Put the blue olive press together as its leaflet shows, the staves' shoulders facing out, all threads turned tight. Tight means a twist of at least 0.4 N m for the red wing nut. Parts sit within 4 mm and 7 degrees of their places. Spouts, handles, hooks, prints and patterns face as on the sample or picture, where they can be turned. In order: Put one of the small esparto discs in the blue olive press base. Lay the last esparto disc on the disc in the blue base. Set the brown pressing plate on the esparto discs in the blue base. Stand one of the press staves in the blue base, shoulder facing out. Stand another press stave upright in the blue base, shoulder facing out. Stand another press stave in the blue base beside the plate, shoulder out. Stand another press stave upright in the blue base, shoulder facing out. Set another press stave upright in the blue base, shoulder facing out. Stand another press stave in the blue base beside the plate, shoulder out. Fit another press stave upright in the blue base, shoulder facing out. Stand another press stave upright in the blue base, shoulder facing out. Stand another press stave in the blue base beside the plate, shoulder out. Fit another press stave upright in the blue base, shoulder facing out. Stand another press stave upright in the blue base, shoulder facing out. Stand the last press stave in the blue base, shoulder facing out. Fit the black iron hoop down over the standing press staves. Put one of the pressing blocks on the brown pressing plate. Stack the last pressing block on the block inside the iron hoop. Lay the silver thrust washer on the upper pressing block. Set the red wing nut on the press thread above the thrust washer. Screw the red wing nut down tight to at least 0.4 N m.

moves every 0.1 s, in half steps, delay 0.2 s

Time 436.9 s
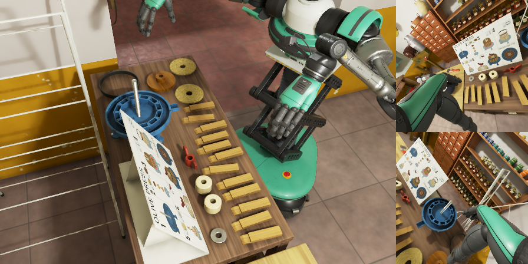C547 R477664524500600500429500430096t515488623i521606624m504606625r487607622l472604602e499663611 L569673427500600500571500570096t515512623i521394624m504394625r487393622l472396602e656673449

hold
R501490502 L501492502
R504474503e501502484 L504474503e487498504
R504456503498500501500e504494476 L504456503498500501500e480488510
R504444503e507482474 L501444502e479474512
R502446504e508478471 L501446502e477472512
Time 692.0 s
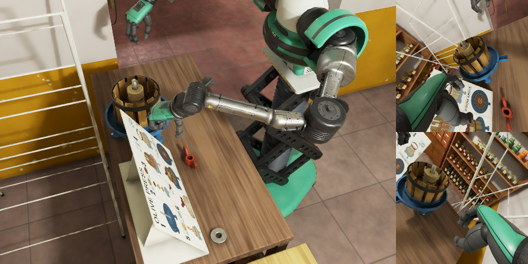C547 R456693549500600500424500436026t515526624i524567625m506567625r490540566l479539560e520668633 L490703437499600500584501445062t515492624i523415626m506415626r490460566l479461560e594663414

L558536409
L558538411
L558538411500502500500
L558538411
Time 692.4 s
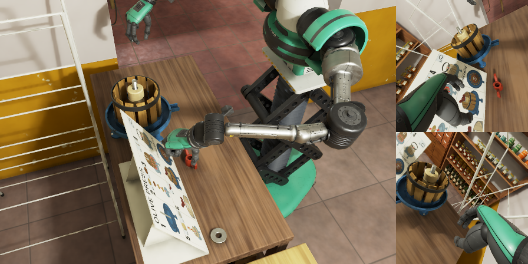C547 R456693549500600500423500436026t515526624i524567625m506567625r490540566l479539560e520668633 L502711418499600500583501444062t515492624i523415626m506415626r490460566l479461560e605664412

L558536411500502500500
L558536409500502500500
L558538411
L556542414500502500500e500504500
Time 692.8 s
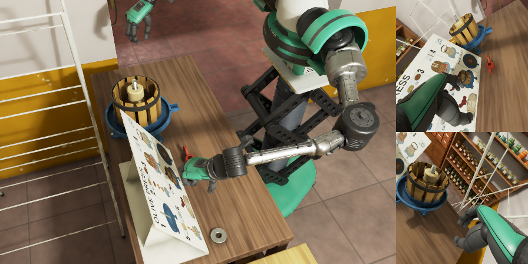C547 R456693549500600500423500436026t515526624i524567625m506567625r490540566l479539560e520668633 L514718399498600501582502443062t515492624i523415626m506415626r490460566l479461560e611665411

L549548424500504500500e490508503
L535558445
L523564466
L512554483
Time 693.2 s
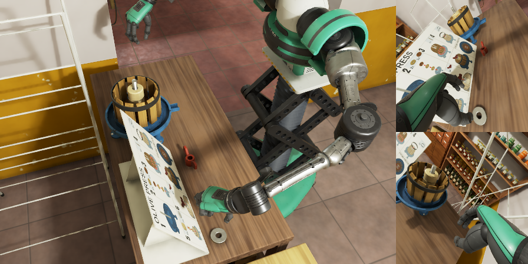C547 R456693549500600500423500436026t515526624i524567625m506567625r490540566l479539560e520668633 L525728382498600501581502441062t515492624i523415626m506415626r490460566l479461560e610667412

L504536494
L500518500
hold
hold
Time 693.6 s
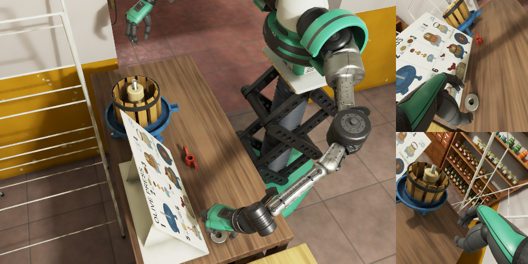C547 R456693549500600500423500436026t515526624i524567625m506567625r490540566l479539560e520668633 L527738379498600501581502441062t515492624i523415626m506415626r490460566l479461560e607670413

hold
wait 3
L498504501
L498512501
L498522501502502499500
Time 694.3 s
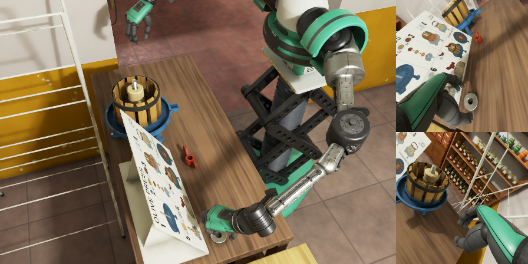C547 R456693549500600500423500436026t515526624i524567625m506567625r490540566l479539560e520668633 L527738379498600501581502441062t515492624i523415626m506415626r490460566l479461560e607670413

L498530501
L498532501
L500528500
L502520499
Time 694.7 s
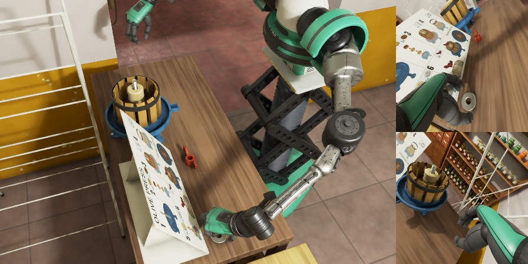C547 R456693549500600500423500436026t515526624i524567625m506567625r490540566l479539560e520668633 L527743379499600502580502440062t515492624i523415626m506415626r490460566l479461560e604673414

L501512502
L500506500
hold
Lt500499500
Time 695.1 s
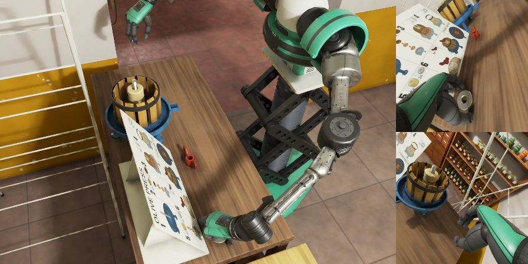C547 R456693549500600500423500436026t515526624i524567625m506567625r490540566l479539560e520668633 L527747379499600502580502441063t515492624i523415626m506415626r490460566l479461560e603674414

Lt500497500i500502500m500503500
Lt500491500i500508500m500509500
Lt500488500i500512500m500512500
Lt500488500m500505500
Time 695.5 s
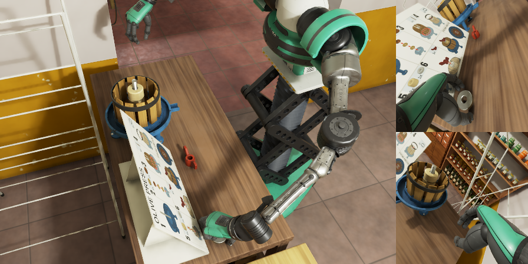C547 R456693549500600500423500436026t515526624i524567625m506567625r490540566l479539560e520668633 L527747379499600501580502441059t515491624i523418626m506418626r490460566l479461560e603674414

Lt500491500m500505500
Lt500501500i500501500m500501500
Lt500496499i500503499m500504499l500500499
Lt501490498i500506499m500505498r500500497l500500497
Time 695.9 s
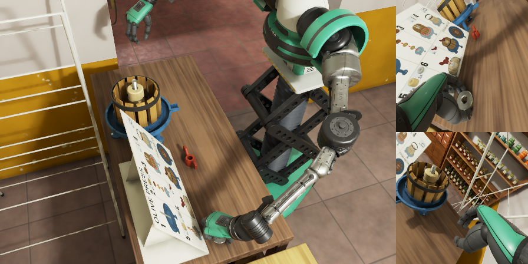C547 R456693549500600500423500436026t515526624i524567625m506567625r490540566l479539560e520668633 L527747379499600501580502441045t515485624i524426626m506426626r490460566l479461559e603674414

Lt501485498i499507499m500507498
Lm500505498r500500497
Lt501484498i499507499m500507499r500500497l501500498
Li500508499l501499498
Lr500500497l501499498
Lm500507498r500500497l500500498
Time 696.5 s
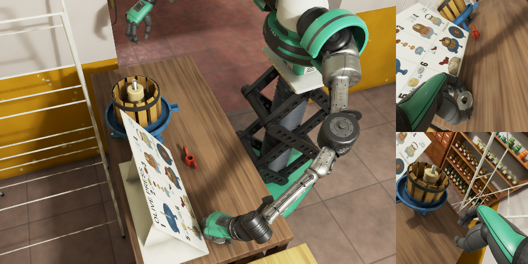C547 R456693549500600500423500436026t515526624i524567625m506567625r490540566l479539560e520668633 L527747379499600501580502441042t515484624i523428625m506427625r491460562l479461556e603674414

L501494502
L497486504r499499498l500500498
L491470513500502500500
L481456529
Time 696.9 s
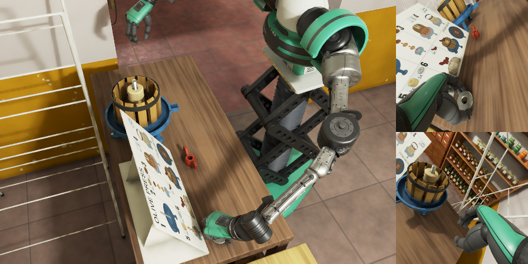C547 R456693549500600500423500436026t515526624i524567625m506567625r490540566l479539560e520668633 L527747379499600501580502440042t515484624i524428626m507427625r491460559l479460553e603674414

L469446549500504500500r500499499l500499499
L459446565500506500500e512474492
L450446579500508500500
L448448584500508500500r500499499l500499499
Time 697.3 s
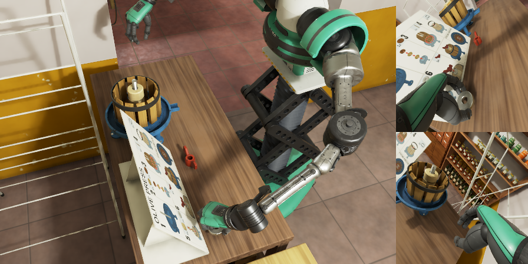C547 R456693549500600500423500436026t515526624i524567625m506567625r490540566l479539560e520668633 L522738386499600501579502439042t515484624i524428626m507427625r490459557l479459552e607670413

L446448585500506500500
L446448585501506502500
L444448586503508501500r499499499
L446448585503508501500
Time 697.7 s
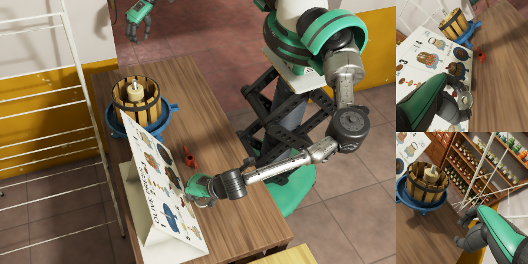C547 R456693549500600500423500436026t515526624i524567625m506567625r490540566l479539560e520668633 L511727403499600501576501435042t515484624i524428626m507427625r490458556l478458551e605667412

L445448583500508500500e461490506
L446448585500506500500e457488508
L446448585500506500500e452490511
L448450584500508500500e444492514
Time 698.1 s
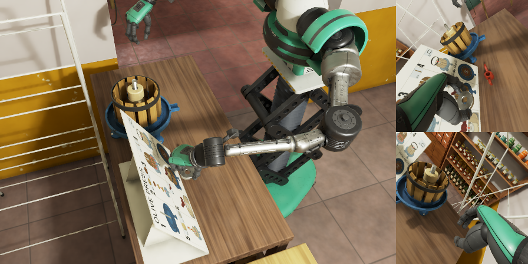C547 R456693549500600500423500436026t515526624i524567625m506567625r490540566l479539560e520668633 L500717421499600501572501430042t515484624i524428626m507427625r490458556l478458551e597666414

L446450585501508502500e442490518
L446448585501508502500
L446448585501508502500
L448448584500506500500
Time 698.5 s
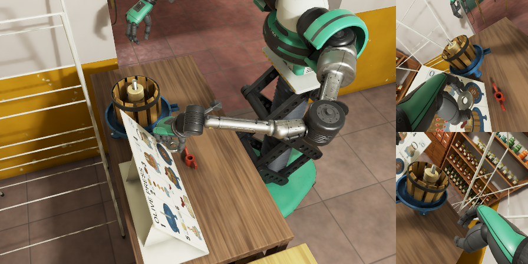C547 R456693549500600500423500436026t515526624i524567625m506567625r490540566l479539560e520668633 L488706439499600502568502427042t515484624i524428626m507427625r490458556l478458551e585664417

L446448585500506500500t502484497i498507498r500499500
L446448585500508500500
L446448585501508502500e435474545
L448448584501506502500e435468550
